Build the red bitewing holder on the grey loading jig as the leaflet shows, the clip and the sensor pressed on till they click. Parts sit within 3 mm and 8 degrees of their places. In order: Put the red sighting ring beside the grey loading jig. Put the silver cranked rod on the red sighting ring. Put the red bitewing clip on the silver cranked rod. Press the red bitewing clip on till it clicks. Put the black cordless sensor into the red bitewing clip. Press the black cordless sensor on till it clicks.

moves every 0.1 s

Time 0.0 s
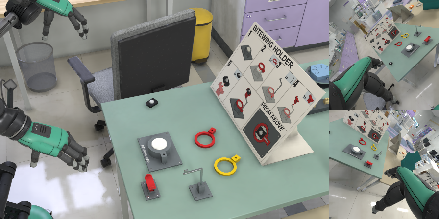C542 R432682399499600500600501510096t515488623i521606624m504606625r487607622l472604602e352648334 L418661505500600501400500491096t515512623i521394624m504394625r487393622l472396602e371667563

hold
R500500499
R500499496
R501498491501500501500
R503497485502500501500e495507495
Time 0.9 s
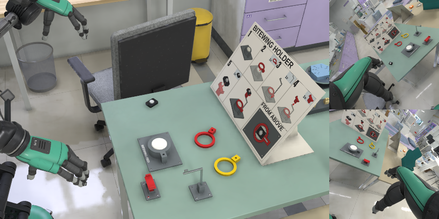C542 R434680388495600506599504510096t515488623i521606624m504606625r487607622l472604602e349656329 L418661505500600501400500491096t515512623i521394624m504394625r487393622l472396602e371667563

R504505466506495504500e495525489
R503509466507493504500e497528490
R503512469509491504500e500530491
R504517473510488504500e505533492
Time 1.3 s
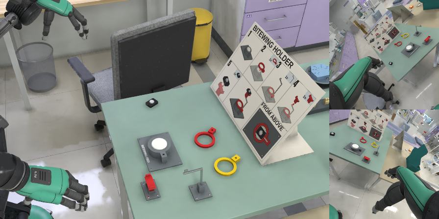C542 R435684374488598517597508521096t515488623i521606624m504606625r487607622l472604602e348668325 L418661505500600501400500491096t515512623i521394624m504394625r487393622l472396602e371667563

R506521479510485503500e510534494
R508525486510482502500e515532497
R510528494510479501500e519533500
R512529503510477499500e526533503
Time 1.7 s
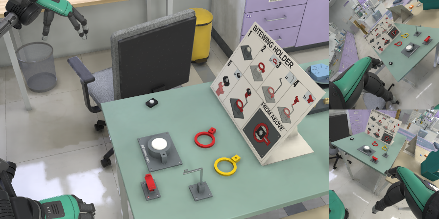C542 R438694368479594528588505547096t515488623i521606624m504606625r487607622l472604602e354683323 L418661505500600501400500491096t515512623i521394624m504394625r487393622l472396602e371667563

R514527512509474498500e531529507
R515525521508472496500e536523511
R517523528507471494500e538517514
R517520532506470493500e539510517
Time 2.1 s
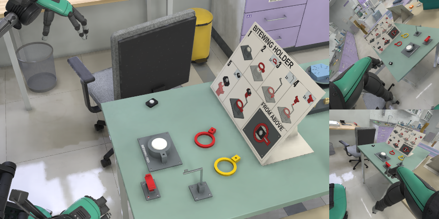C542 R445705376472591530562493578096t515488623i521606624m504606625r487607622l472604602e369693328 L418661505500600501400500491096t515512623i521394624m504394625r487393622l472396602e371667563

R516514535505470492500e538501519
R515510537504471491500e539496522 L499499500
R514506537502471490500e537491524
R513503535501472489500e534486525
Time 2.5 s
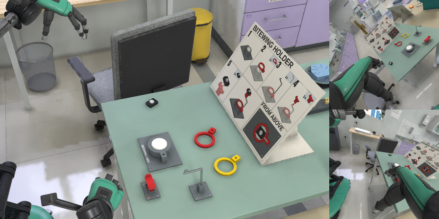C542 R451710391472593523520482596096t515488623i521606624m504606625r487607622l472604602e386692337 L418661505500600501400500491096t515512623i521394624m504394625r487393622l472396602e371667563

R512499531500474488500e530483525
R511497527498477489500e524478524
R510494523497479489500e522475524
R509491519497480489500e518475523
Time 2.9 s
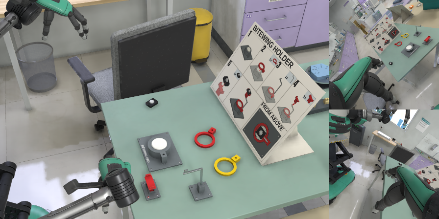C542 R457709402481597513482484597096t515488623i521606624m504606625r487607622l472604602e397683348 L418661505500600501400500491096t515512623i521394624m504394625r487393622l472396602e371667563

R508489515496482490500e514476522
R508488511496485491500e510476520
R507488508496488492500e506476517
R506489505497490493500e506481515
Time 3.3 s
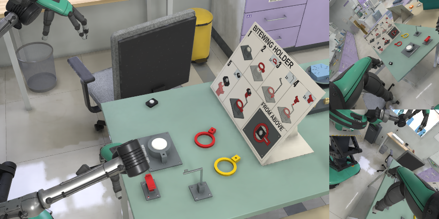C542 R461705407492600504458493591096t515488623i521606624m504606625r487607622l472604602e402673357 L418661505500600501400500491096t515512623i521394624m504394625r487393622l472396602e371667563

R505489503497491494500e503486512
R504491502497493495500e501488509
R503493502498496496500e501491506
R501495501499498498500e501493504
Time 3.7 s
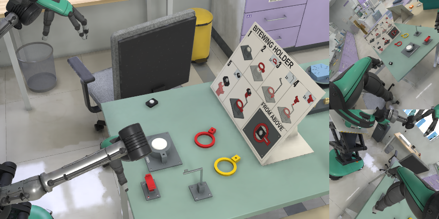C542 R463701408500600500449499586096t515488623i521606624m504606625r487607622l472604602e403667361 L418661505500600501400500491096t515512623i521394624m504394625r487393622l472396602e371667563

hold
hold
R500501500
hold
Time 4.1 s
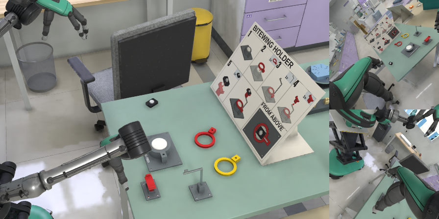C542 R463701408500600500448500586096t515488623i521606624m504606625r487607622l472604602e403667362 L418661505500600501400500491096t515512623i521394624m504394625r487393622l472396602e371667563

hold
B502500502
B507500506
B512500510
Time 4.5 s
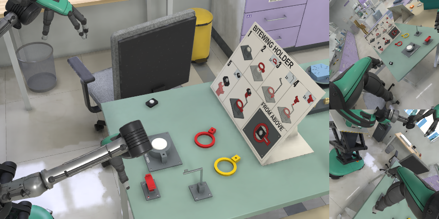C542 R464700409500600500448500585096t515488623i521606624m504606625r487607622l472604602e405667362 L418660506500600501401500490096t515512623i521394624m504394625r487393622l472396602e371667564

B516500514
B521500517
B525500521
B528500524
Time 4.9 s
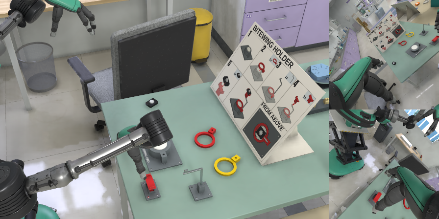C542 R475701418500600500444500583096t515488623i521606624m504606625r487607622l472604602e418667368 L424661512500600501401500485096t515512623i521394624m504394625r487393622l472396602e374667567

B531500527
B534500529
B537500531
B538501533
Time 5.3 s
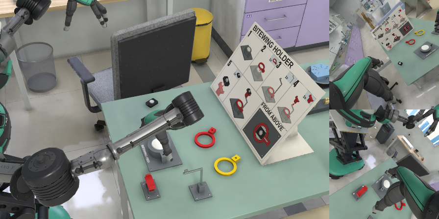C542 R491701433500600500437500577096t515488623i521606624m504606625r487607622l472604602e439667378 L433661522500600501403500476096t515512623i521394624m504394625r487393622l472396602e378667573

B539501533
B539501533
B539500533
B537500532
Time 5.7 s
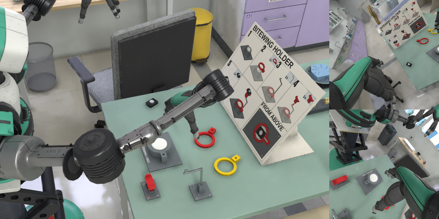C542 R509701453500600500429500571096t515488623i521606624m504606625r487607622l472604602e462667393 L442661536500600501406500467096t515512623i521394624m504394625r487393622l472396602e382667581

B535500530
B533501529
B531500527
B528500523
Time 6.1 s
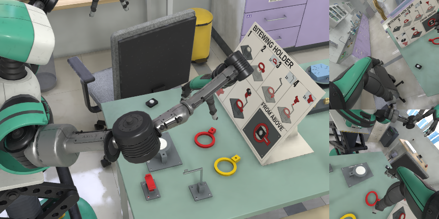C542 R522701471500600500423500564096t515488623i521606624m504606625r487607622l472604602e481667407 L448661548499600501409500459096t515512623i521394624m504394625r487393622l472396602e384667587

B524500520
B519500516
B515500513
B510500509
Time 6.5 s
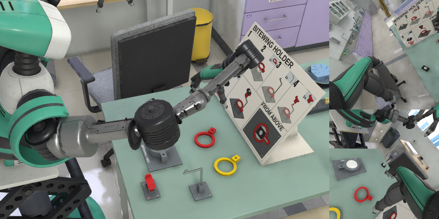C542 R529701482500600500420500560096t515488623i521606624m504606625r487607622l472604602e491667417 L452661556499600501411500454096t515512623i521394624m504394625r487393622l472396602e386667592

B505500504
hold
hold
hold
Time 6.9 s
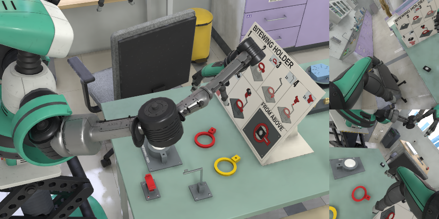C542 R530701484500600500420500560096t515488623i521606624m504606625r487607622l472604602e493667418 L452661556499600501411500454096t515512623i521394624m504394625r487393622l472396602e386667592

hold
hold
hold
Ri501500500r500489501l500498501
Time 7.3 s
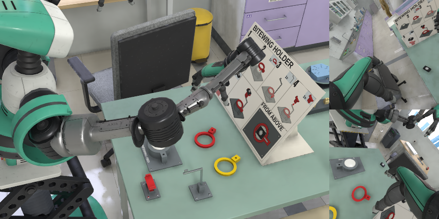C542 R530701484500600500420500560096t515488623i521606624m504606625r487607622l472604602e493667418 L452661557499600501411500454096t515512623i521394624m504394625r487393622l472396602e386667592

Ri502500500m501500500r500458494l502476507
Ri502500500m502500500r502437467l506446496
Rm502500500r503450448l507439468
Rr502477457l505462455
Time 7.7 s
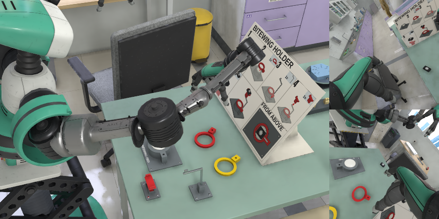C542 R530701484500600500420500560096t515488623i523606624m506606625r489543590l477549597e492667418 L452661557499600501411500454096t515512623i521394624m504394625r487393622l472396602e386667592

Rl501489465
Rl500500486
Ri501498501r500501495l500501494
R500504500t500506501i501491501m500494500
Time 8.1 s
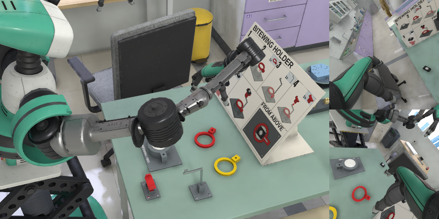C542 R530701484500600500420500560096t515488623i523605624m506606625r490539569l478538562e492667418 L452661556499600501411500454096t515512623i521394624m504394625r487393622l472396602e386667592

R501510500t500511501i500486501m500488500
R503520501t500511501i500488500m500488500
R505529501t500512500i500490500m500488500
R506538501t500513500i500489500m500488500
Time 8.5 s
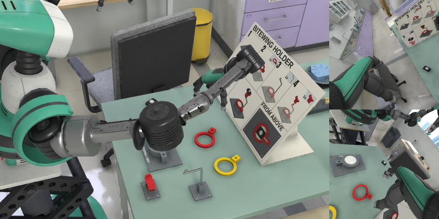C542 R531709484500600500420500560076t515501624i524590626m506593625r490540566l478539560e493670418 L452661556499600501411500454096t515512623i521394624m504394625r487393622l472396602e386667592

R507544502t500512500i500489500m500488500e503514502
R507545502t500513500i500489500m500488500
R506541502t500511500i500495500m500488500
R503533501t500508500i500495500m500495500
